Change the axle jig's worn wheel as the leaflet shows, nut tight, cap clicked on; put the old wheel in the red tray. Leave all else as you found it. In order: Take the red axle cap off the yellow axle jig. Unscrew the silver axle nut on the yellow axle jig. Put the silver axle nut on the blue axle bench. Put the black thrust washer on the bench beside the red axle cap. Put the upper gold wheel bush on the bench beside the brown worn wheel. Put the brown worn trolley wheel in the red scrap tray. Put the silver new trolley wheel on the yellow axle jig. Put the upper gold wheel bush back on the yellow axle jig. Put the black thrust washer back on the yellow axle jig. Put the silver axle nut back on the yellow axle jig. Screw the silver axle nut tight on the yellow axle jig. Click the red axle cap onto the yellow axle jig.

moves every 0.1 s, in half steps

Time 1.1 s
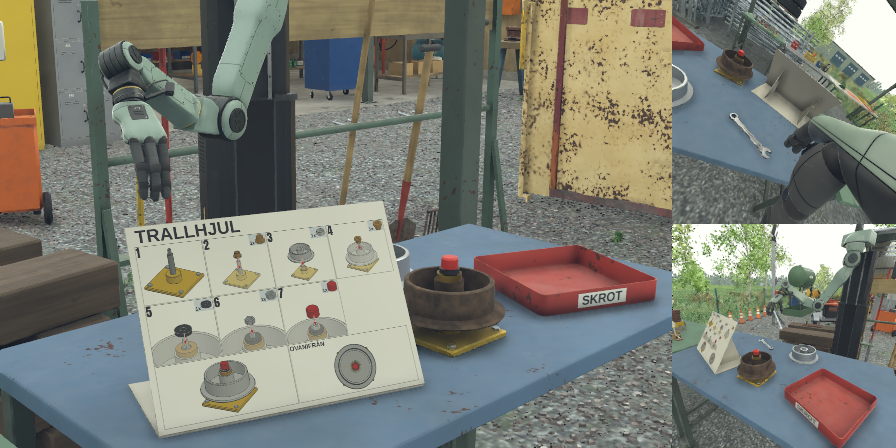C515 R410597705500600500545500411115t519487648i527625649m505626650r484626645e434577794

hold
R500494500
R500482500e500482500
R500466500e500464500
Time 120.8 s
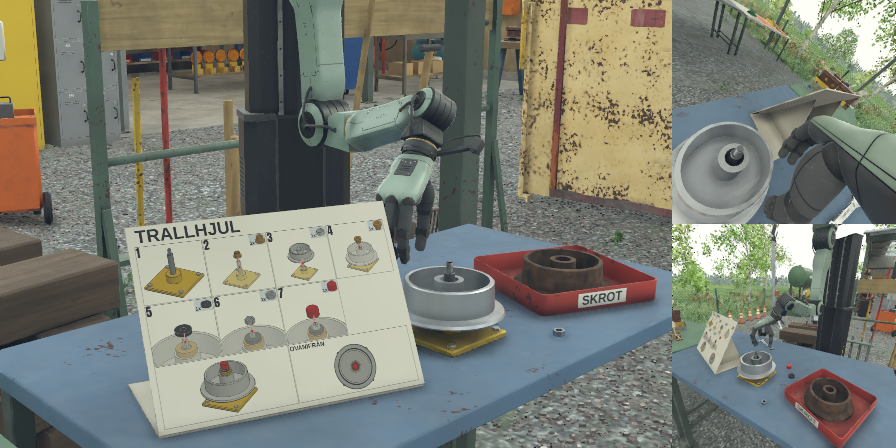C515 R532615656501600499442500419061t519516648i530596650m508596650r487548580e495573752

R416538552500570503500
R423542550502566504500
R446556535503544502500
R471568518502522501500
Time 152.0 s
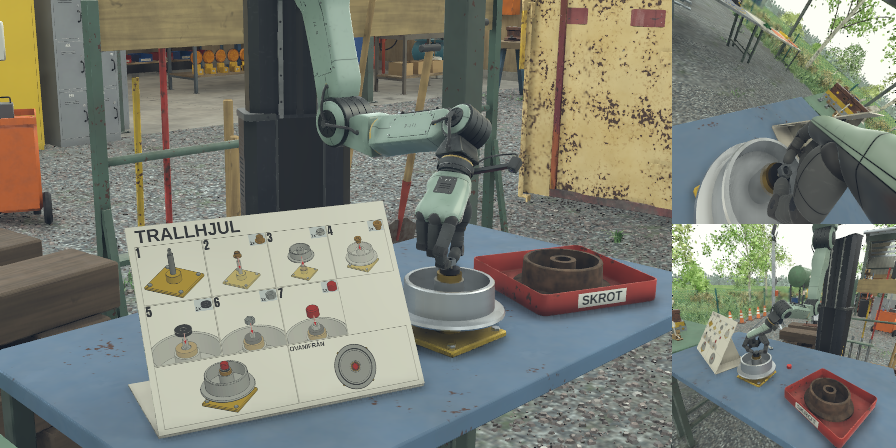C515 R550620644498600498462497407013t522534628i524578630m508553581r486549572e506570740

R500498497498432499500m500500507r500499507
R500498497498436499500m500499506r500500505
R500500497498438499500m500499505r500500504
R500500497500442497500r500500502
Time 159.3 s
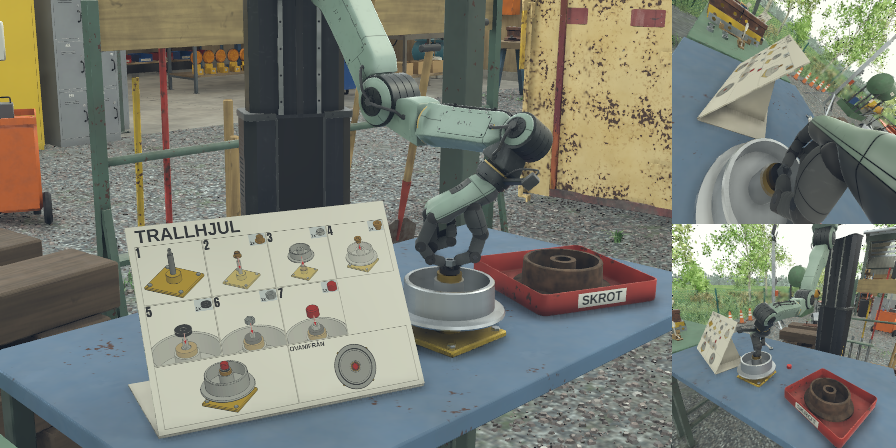C515 R550620645496600500400496495005t522539628i524571630m508554576r486552568e528556715

R500500500500496500500t500502499i500498499
R500500500500484500500t500499500i500501500
R500500500500468500500
R500500500500448500500t500499500
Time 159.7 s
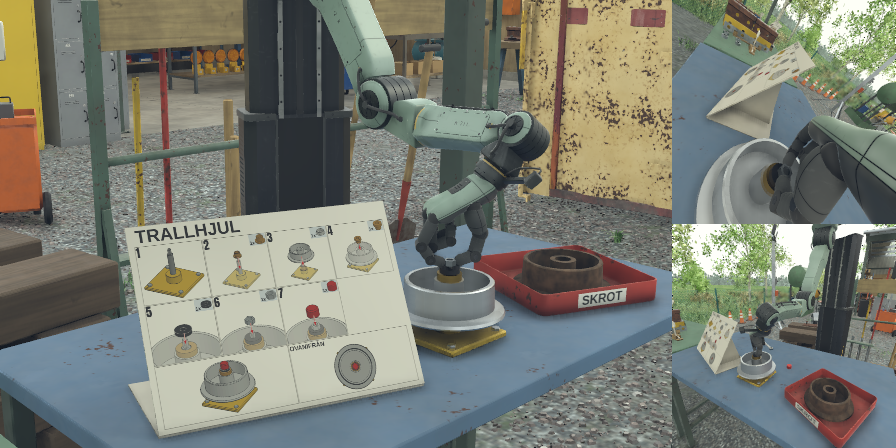C515 R550620644496600500402496483007t522537628i524573631m508554576r486552568e526558719

R497500500500434500500t500499500i500500499
R497500500498428499500t500496500i500503500
R498500499498428499500t500495501i500504500
R498500499497428500500t500496500
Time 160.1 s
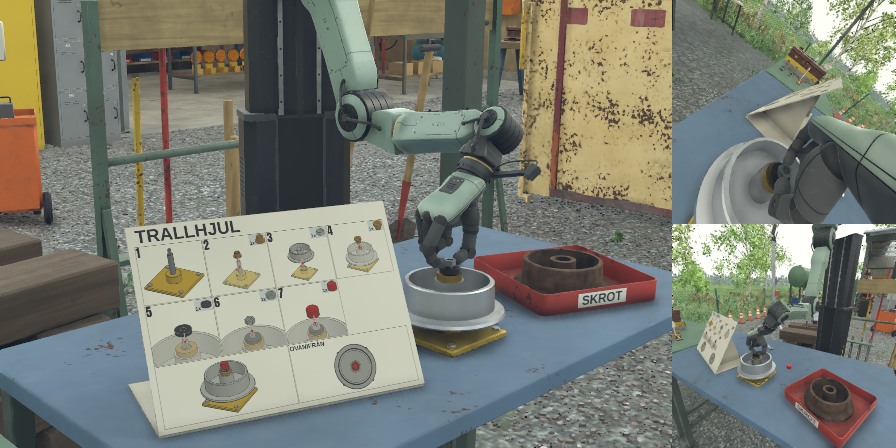C515 R550620644497600499424497435012t522533628i524576631m508554576r486552568e515567732

R498502499498428499500t500500499m500500501r500499501
R498502499498428499500t500502500i499502500m500499506r500498505
R500500497498430499500m500500507r500499506
R500500497498434499500m500500507r500499506
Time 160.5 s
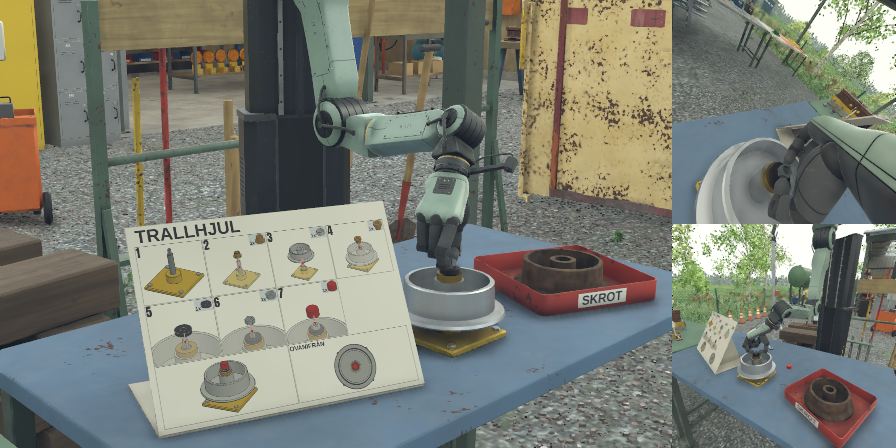C515 R550620644498600497469497405013t522534628i523578631m508553581r486550572e503571743

R500500497498436499500m500500506r500499506
R500500497500440497500m500499506r500498505
R500500497500444497500r500499504
R500500497500444497500
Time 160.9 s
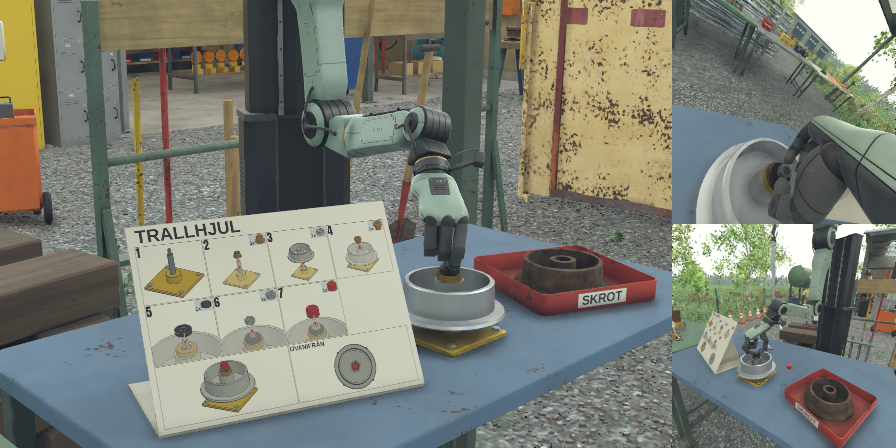C515 R550620643499600497515497401013t522534629i523579631m508553589r486548579e497573747

R500500500500446497500
R501500498500448497500
R501500498498446499500
R501500498500446500500
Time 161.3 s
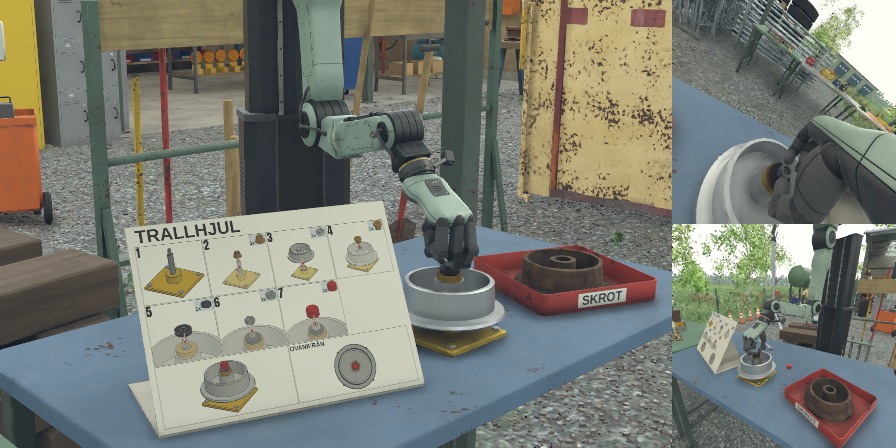C515 R550620643501600496554496416013t522534629i523579631m508553589r486549579e495572746

R501500498501446498500
R501500498501442498500
R501500498503440500500
R502500497503436500500
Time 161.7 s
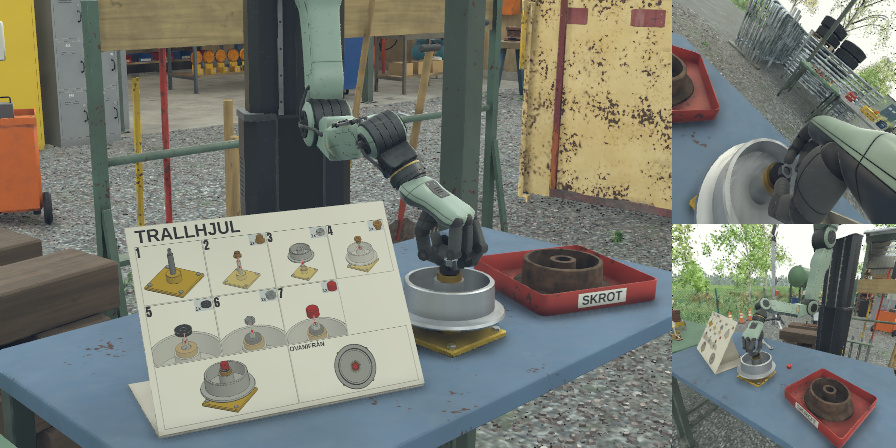C515 R551620643503600497585496448013t522534629i523579631m508553589r486549579e496571738

R501500498500432500500
R501500498500430500500
R503500500503428500500
R502498501504428501500
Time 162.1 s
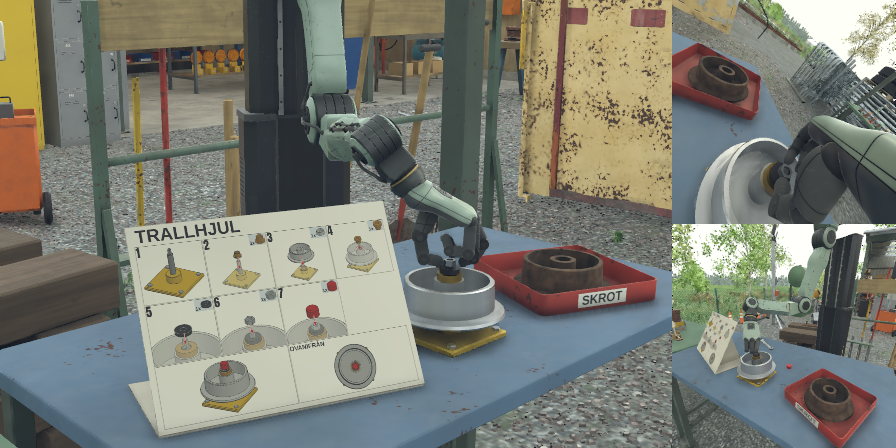C515 R551620643504600498600496499013t522534629i523579631m508553589r486549580e499566722

R500498500502428501500
R503500500502428501500
R502500501503428502500
R502498501502428501500
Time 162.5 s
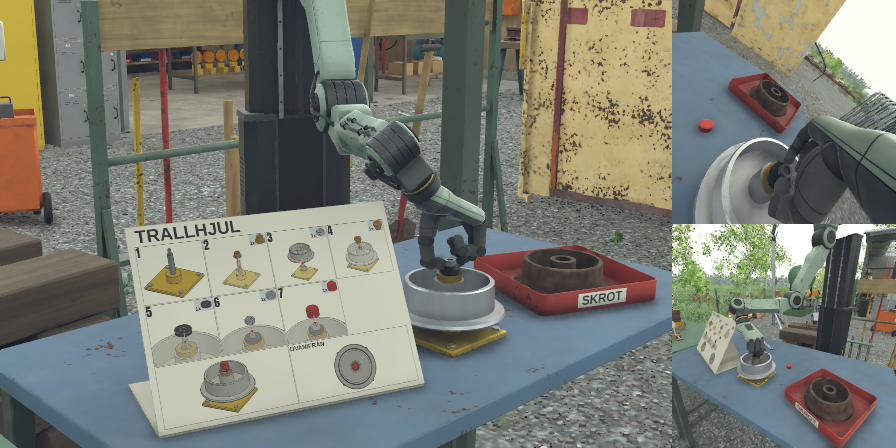C515 R552621643504600501586496551013t522534629i523579631m508553589r486549580e504557705

R503498502502428501500
R500498503502434501500
R500498503500444503500
R500498503500462503500
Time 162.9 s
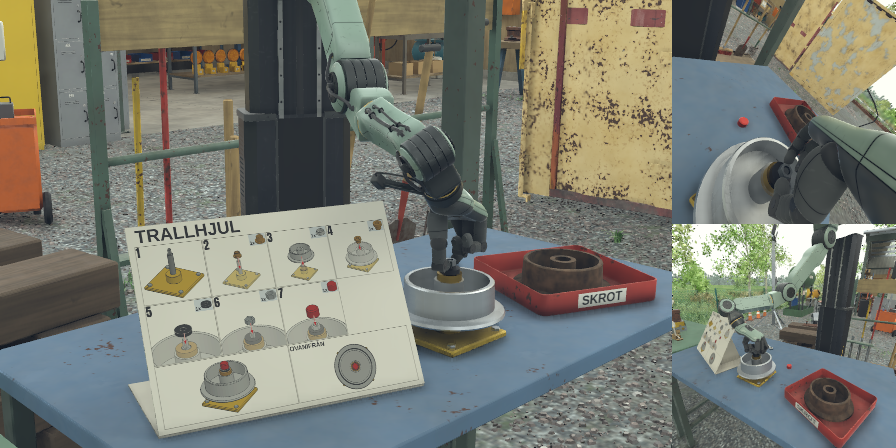C515 R552621643503600502551496586013t522534629i523579631m508553589r486549580e512546693

hold
hold
R498498499502500501500
hold
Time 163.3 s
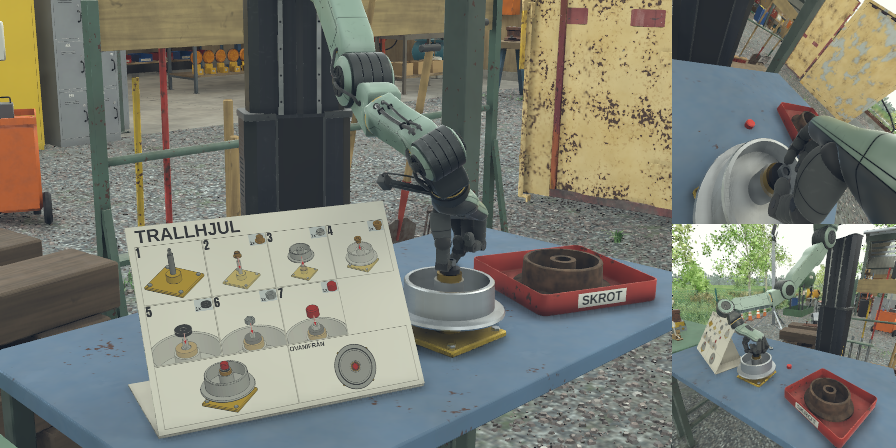C515 R552620644502600503545496589013t522534629i523579631m508553589r486549580e514544691

R500500500
Rt500503500i500496500
Rt501505500i501495500
R500500500t500504500i500495500
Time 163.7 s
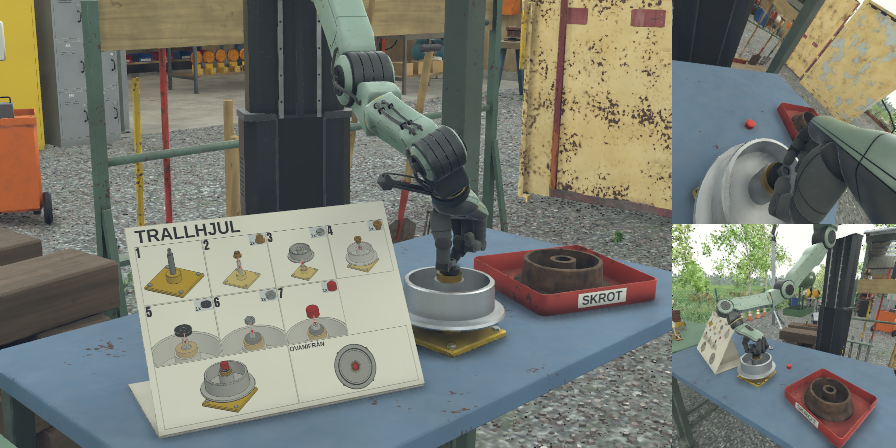C515 R552620644502600503545496589009t522536629i523576631m508553589r486549580e514543690

R500500500500502500500t500498500i501495500
R500500500500510500500i501495500
R500500500500524500500t500500499i500498499
R498500499499542502500t501505498i501495497m500500498r500500498
